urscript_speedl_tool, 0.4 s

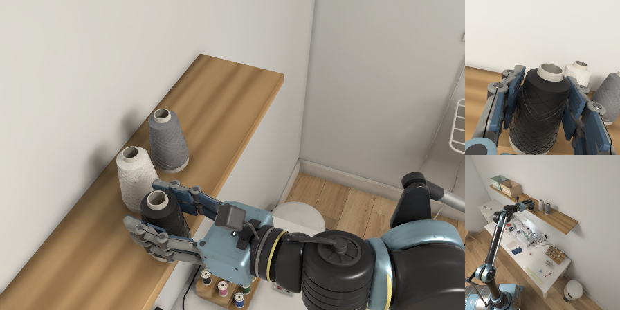R -124 510 360, -88 14 45, 46 -1 89, 54. Camera 2023, -3 74 67, 100 4 0

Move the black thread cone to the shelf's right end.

speedl(in_tool([-0.009, 0.226, -0.050, -0.11, 0.01, 0.02]), a=5)
rq_move(171)
